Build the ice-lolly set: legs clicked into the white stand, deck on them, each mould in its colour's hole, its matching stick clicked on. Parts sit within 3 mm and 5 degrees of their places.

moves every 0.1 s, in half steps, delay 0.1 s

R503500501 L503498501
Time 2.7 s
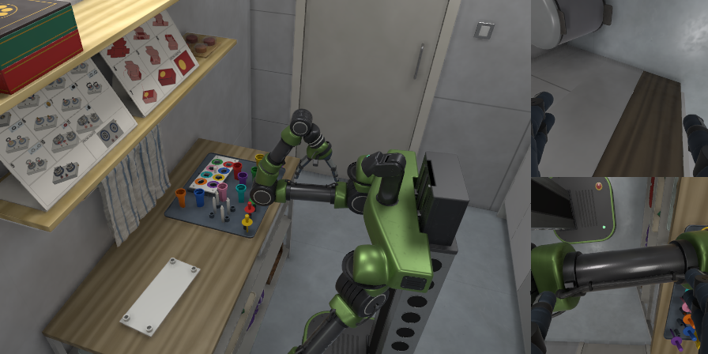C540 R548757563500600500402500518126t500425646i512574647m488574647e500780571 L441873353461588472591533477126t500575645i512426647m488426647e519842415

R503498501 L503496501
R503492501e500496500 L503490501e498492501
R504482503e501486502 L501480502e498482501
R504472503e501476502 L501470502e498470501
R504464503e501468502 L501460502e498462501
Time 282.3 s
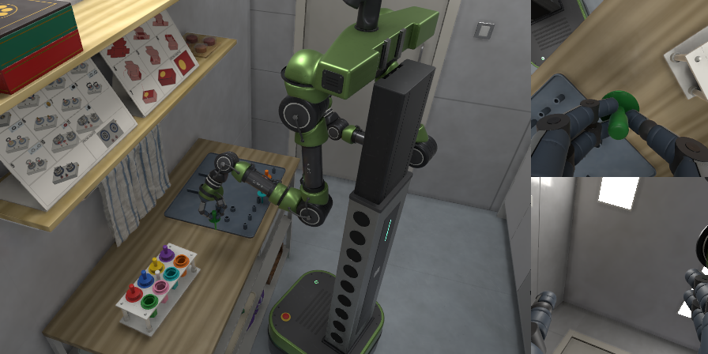C540 R554695645485402513576481438126t500425646i512574647m488574647e642735574 L451790542503600499411502454005t500514645i512490646m488494646e542754518

L425494380496462502500
L423494380496462502500
L425494380496462500500
L423494380496460500500
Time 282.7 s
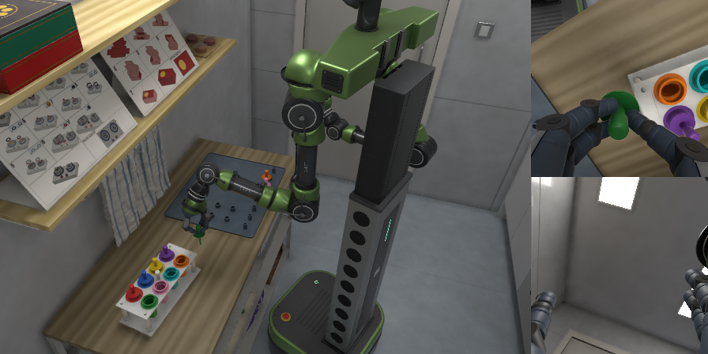C540 R554695645485402513576481438126t500425646i512574647m488574647e642735574 L436789520503600498425501433005t500514645i512490646m488494646e529755524

L425494380496460502500
L425492380494460501500
L425492380494462501500
L425492380496462502500
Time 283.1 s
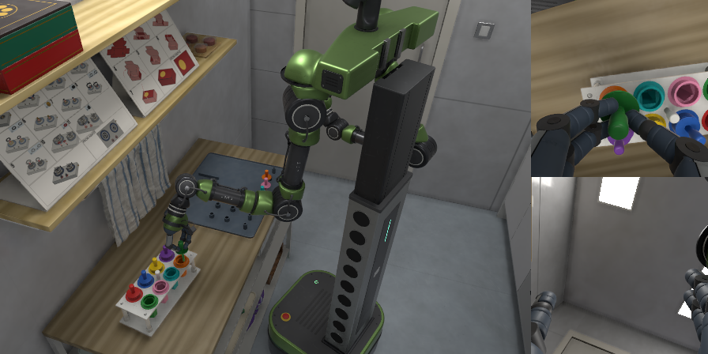C540 R553695645485402513576481438126t500425646i512574647m488574647e642735574 L425788502504600497441500420005t500514645i512490646m488494646e517754523

L425492380496462502500
L427494381496462502500
L429496385496462502500
L439502400496468502500
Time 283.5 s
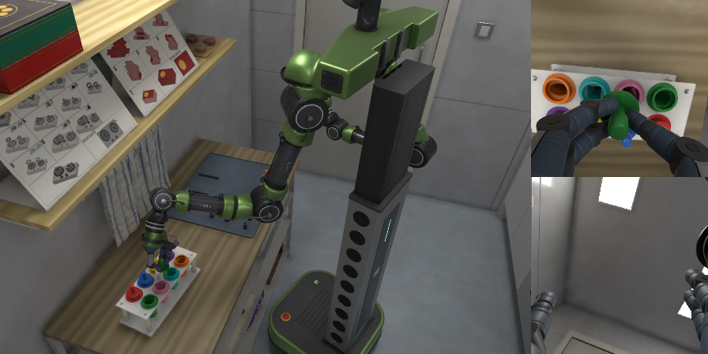C540 R553695645485402512576481438126t500425646i512574647m488574647e642735574 L412787481505600496460499408005t500514645i512490646m488494646e499750518

L453504422496474502500
L473504453
hold
hold
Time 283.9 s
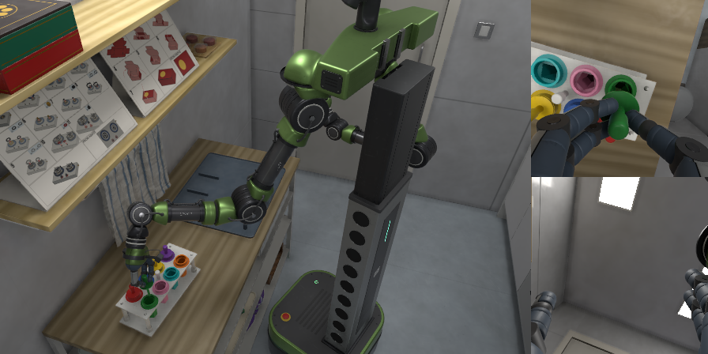C540 R553695645485402512576481438126t500425646i512574647m488574647e642735574 L403788466505600496476497403005t500514645i512490646m488494646e486745511

hold
hold
hold
hold
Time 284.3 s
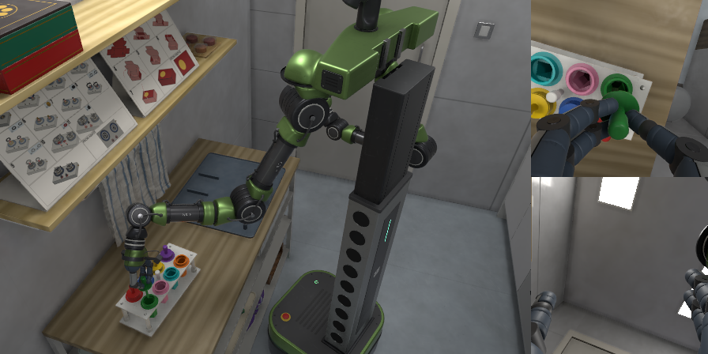C540 R553695645485402513576481438126t500425646i512574647m488574647e642735574 L403788466505600495476496403005t500514645i512490646m488493646e486744511

hold
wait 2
L504506500506498503500
L506516501509498505500
L506538501
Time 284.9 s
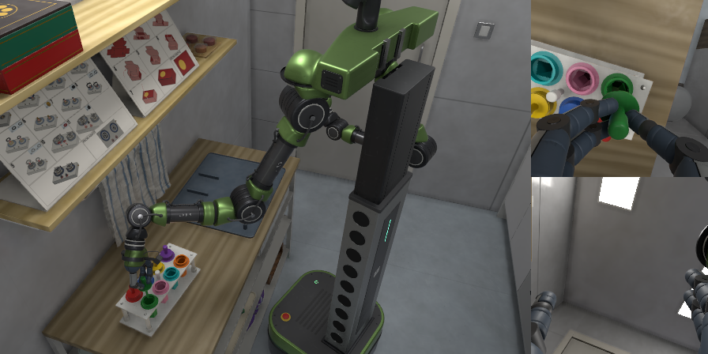C540 R553695645485402513576481438126t500425646i512574647m488574647e642735574 L403789466504600497477498403005t500514645i512490646m488493646e486744511

L504556500
L504572500
L502574500
L502564500
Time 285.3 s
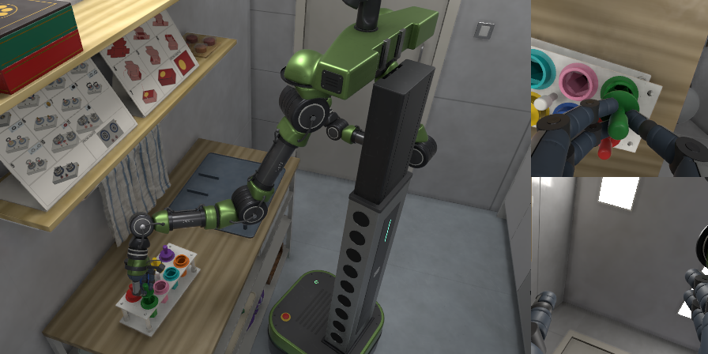C540 R553695645485402512576481438126t500425646i512574647m488574647e642735574 L403799466503600499477500403005t500514645i512490646m488494646e487745511

L502550500
L504538502
L508532503
L509532505
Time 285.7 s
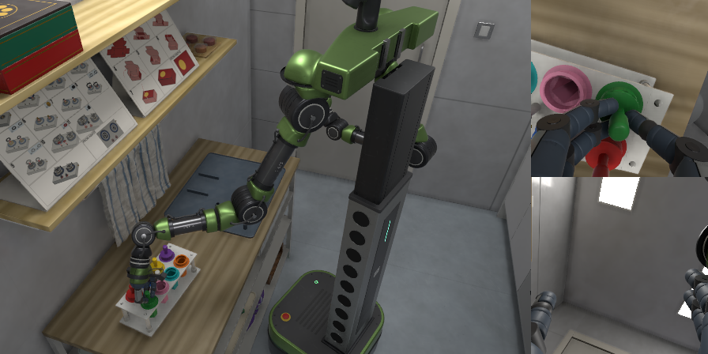C540 R553695645485402513576481438126t500425646i512574647m488574647e642735574 L403807466503600499477500403004t500513644i512490646m488494645e487745510

L511540505
hold
L510540503
L510540503
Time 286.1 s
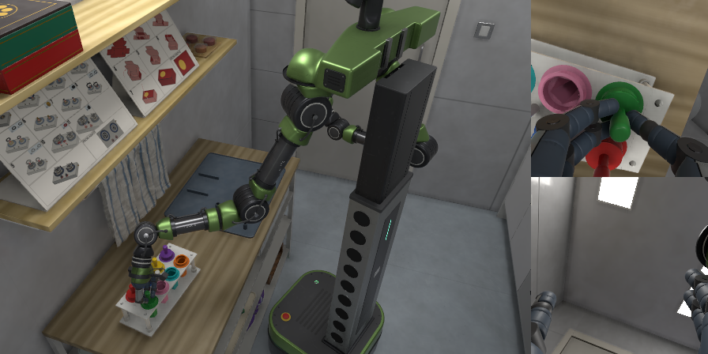C540 R555695645486402513576481438126t500425646i512574647m488574647e642735574 L403808466500600498477498403004t500514644i512491645m488494645e488745511

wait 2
L506518503505500495500
L502498500
L502494500t500499500m500500501
Lt500501500i500499500m500499500
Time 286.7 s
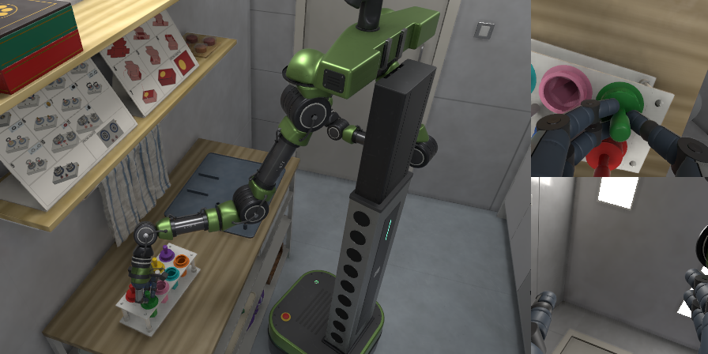C540 R554695645485402513576481438126t500425646i512574647m488574647e642735574 L403808466501600498477499403004t500514644i512491645m488494645e488745511

Lt500503499i500498499m500498499
Lt500504500i500496499m500496500
Lt500504500m500496500
Lt500503501i500494501m500491501
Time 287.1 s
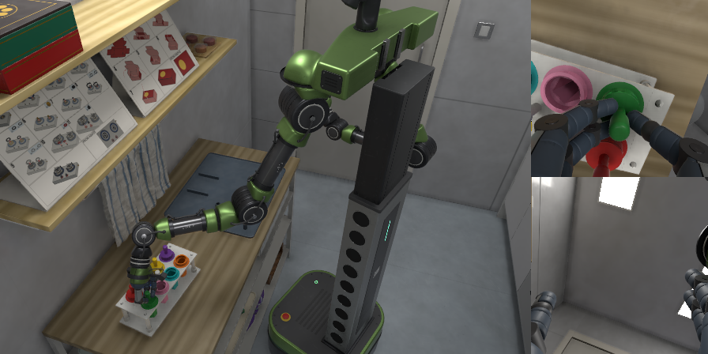C540 R553695645485402513576481438126t500425646i512574647m488574647e642735574 L403807466503600500477500403008t500516644i512489645m488493645e488745511

L500498500t500502501i500494501m500491501
Li500495501m500492501
Lt500501501i500497501
L504496502t500501501i500498501
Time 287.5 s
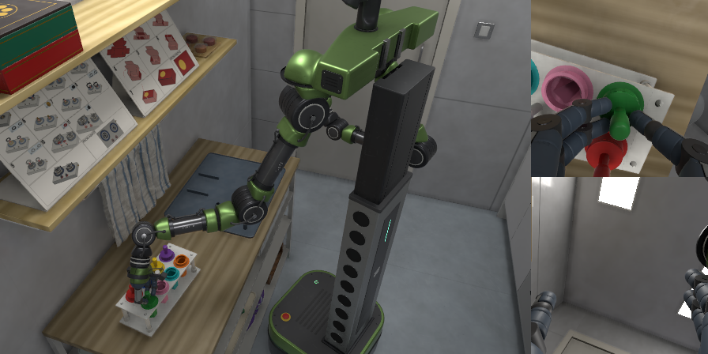C540 R553695645485402512576481438126t500425646i512574647m488574647e642735574 L403807466503600500477500403019t500519645i512483646m488483646e487745510

L504494502
L504488502
L502466500
L502442502t500503500i500497500m500496500
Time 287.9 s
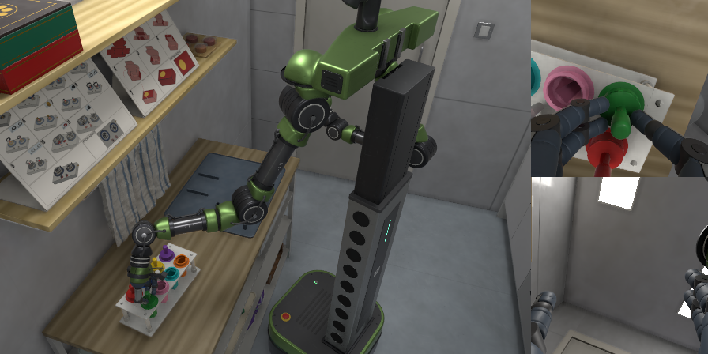C540 R553695645485402513576481438126t500425646i512574647m488574647e642735574 L403807466503600500477500403021t500520646i512481647m488482646e488745511

L509418511500504500500
L517412526500508500500
L536430555500518500500
L553456583502526500500
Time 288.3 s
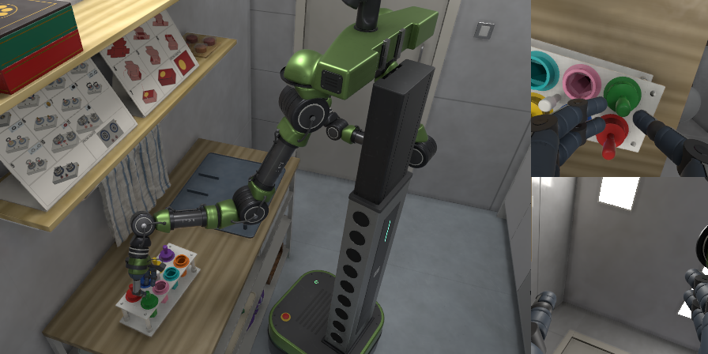C540 R553695645485402513576481438126t500425646i512574647m488574647e642735574 L405793468503600499474500403027t500523646i512479647m488478646e491747512

L568486605502532500500
L573502613502536500500
L577512618502538500500
L577514620502538500500
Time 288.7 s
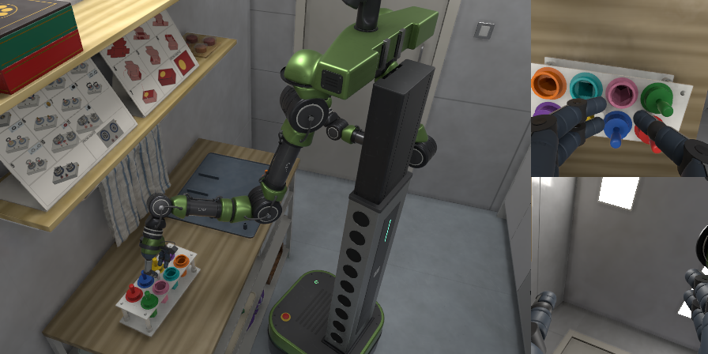C540 R553695645485402513576481438126t500425646i512574647m488574647e642735574 L414790483502600499459500409028t500523646i512478647m488478646e502751518

L577514620502538500500
L577514620502538500500
L577514620502538500500
L577514620502538500500
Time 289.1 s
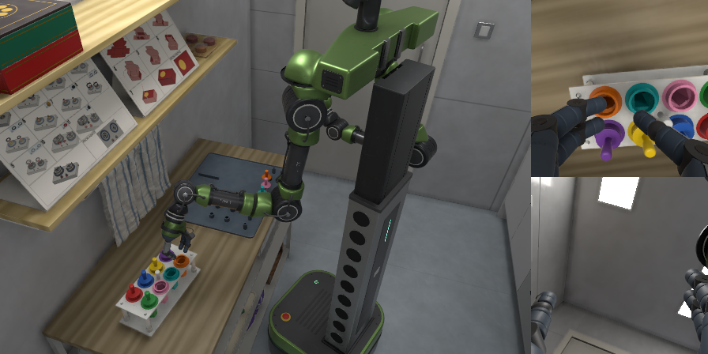C540 R553695645485402513576481438126t500425646i512574647m488574647e642735574 L427793504502600499440501420028t500523646i512478647m488478646e520755523

L577516620502538500500
L575516618502538500500
L575516618502538500500
L575514618502538500500
